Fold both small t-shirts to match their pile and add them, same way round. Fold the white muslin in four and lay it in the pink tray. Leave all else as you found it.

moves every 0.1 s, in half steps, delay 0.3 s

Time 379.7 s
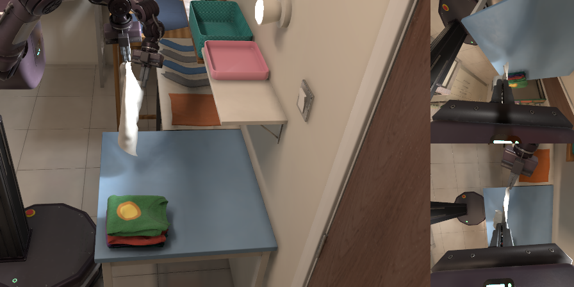C539 R443688580504598520597491524002e409600496 L452733615487581442597498475002e397644686

R481518495497472495500e514508504 L512488512519516493500
R478518497494470497500e506502511 L511488510519518493500
R476518498494470497500e504498515 L513488510520518491500
R476520500495472495500 L515488508518518491500e521484467
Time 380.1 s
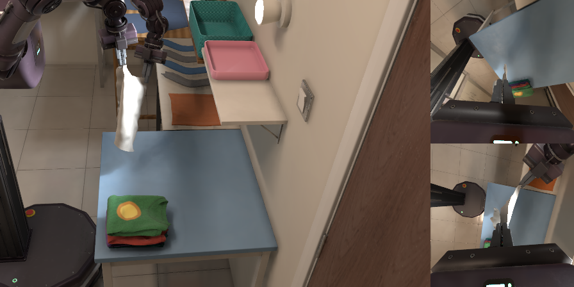C539 R439691579504598518589488545002e411601496 L454731618484589457593500464002e401637680

R478520501497472495500 L515488506516518490500e520494473
R479522503496472497500 L515490504515518492500
R479524505496472497500 L515492504515518492500
R479524507496472497500 L518492503514520490500
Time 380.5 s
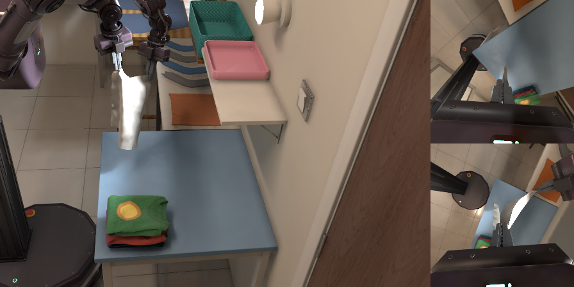C539 R434696579504599515576487564002e411600499 L457729621485595472588500452002e405633674

R479524507496470497500 L518492503514520488500
R478526509497470495500 L516490501514520488500
R478528511497472495500 L516490499512520490500e514494474
R480528513496472497500 L519492497510520489500e516504478
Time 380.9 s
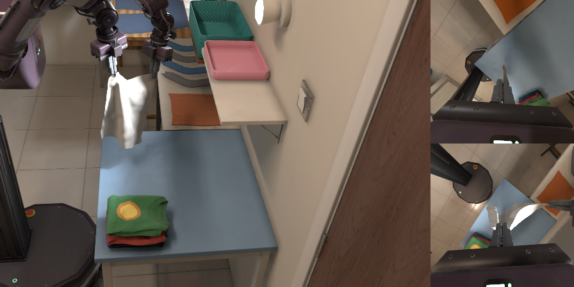C539 R430701581502599513560488579002e412600504 L462727622489598484580500440002e408629667

R484530514494472497500 L519494497510520489500e514502478
R485530516496470497500 L519494495510520489500
R485530518496470499500 L519492495510522489500
R483532518496472499500 L518492491507522491500
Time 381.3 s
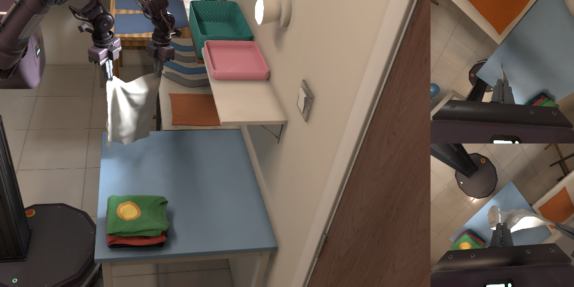C539 R426708583502599510541490591002e414600512 L466725622495600494569499428002e410628663

R485532520496472497500 L516494488507520491500
R487530520496470497500 L516496488506522489500
R489530520496470499500 L516498488506522491500
R490530525496472499500 L514500488505522493500e508506489
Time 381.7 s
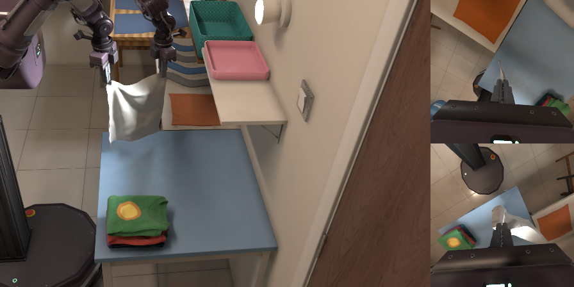C539 R423715588501600507519493598002e416601521 L471724620502600501557500418002e411626658

R490528525498472500500 L514502486504522490500e509514495
R492526527498478500500 L515504484503524492500e509512493
R493524529496484499500 L513506482503526492500
R493520531496490499500 L513512482501526492500
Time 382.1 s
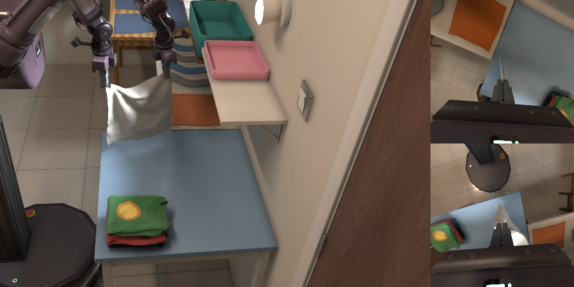C539 R422722593501600504497496600002e418604531 L475724618509600504542500409002e412626656

R495518532496494499500 L511518481501526494500
R496514526 L509518483501522496500
R497508518 L506512485501514496500
R499504508500500502500 L504504490500506498500
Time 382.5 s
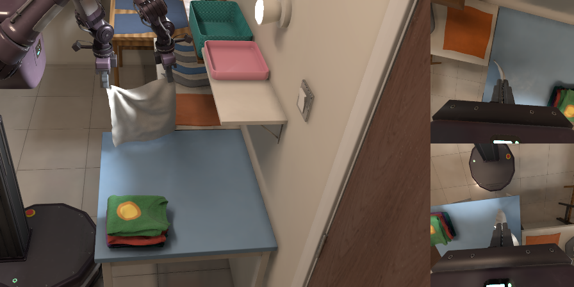C539 R420728600500600501486499599002e418608542 L478727614515599503524500403002e414628655

R498500500
hold
hold
hold
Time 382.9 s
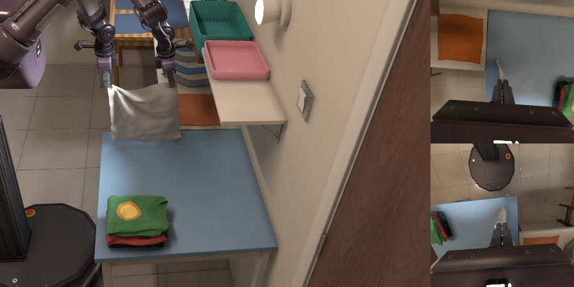C539 R420730604500600500486500599002e418609545 L480729612517598502515500401002e415629653

hold
L496500499
R500498500
hold
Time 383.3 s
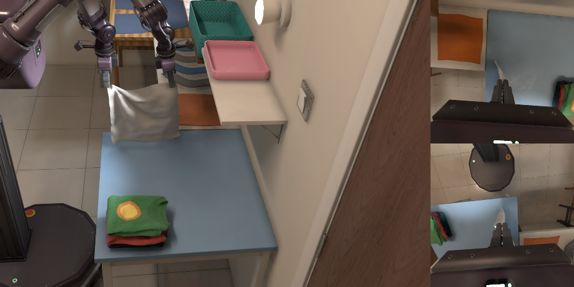C539 R420729603500600500486500599002e418609545 L480729612517598502515500401002e415629654

hold
hold
hold
hold
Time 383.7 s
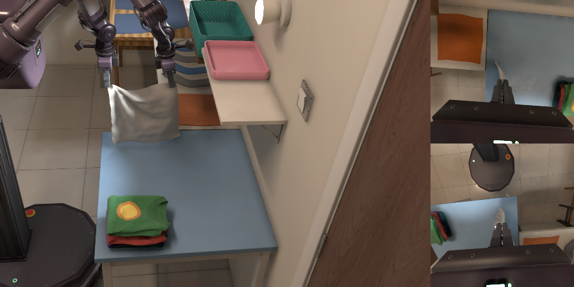C539 R421729604500600500486500599002e418609545 L480729612517598502515500401002e415629654

hold
hold
L498498500500502500500
hold
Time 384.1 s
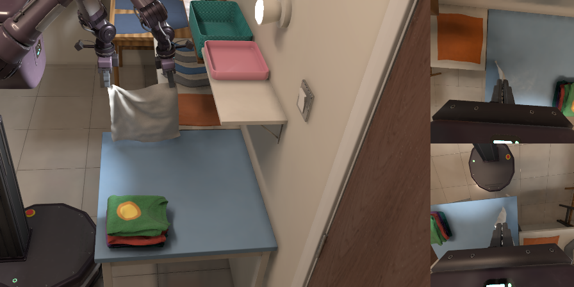C539 R421729604500600500486500599002e418609545 L480729612517598502515500401002e415629654

hold
hold
hold
hold
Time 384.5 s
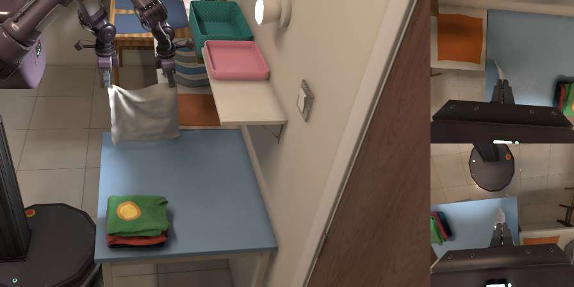C539 R421729604500600500486500599002e418609545 L480729613517599502514500401002e415629654

hold
hold
hold
hold
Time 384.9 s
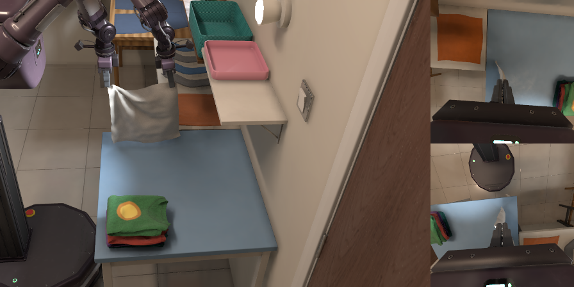C539 R421729604500600500486500599002e418609545 L480729613517599502515500401002e415629654

hold
hold
hold
hold
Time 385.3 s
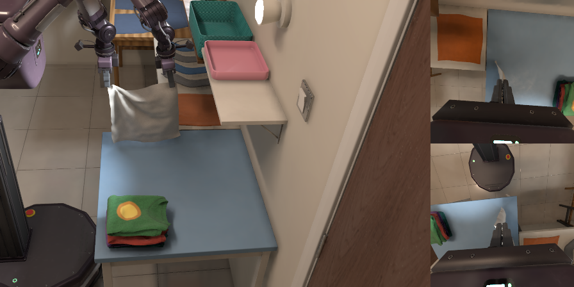C539 R421729604500600500486500599002e418609545 L480729613517599502515500401002e415629654

hold
hold
R494500499502504500500 L500498500501500496500
R489500502506510501500 L501500504501500494500
R488502502510518502500 L501502504501500492500
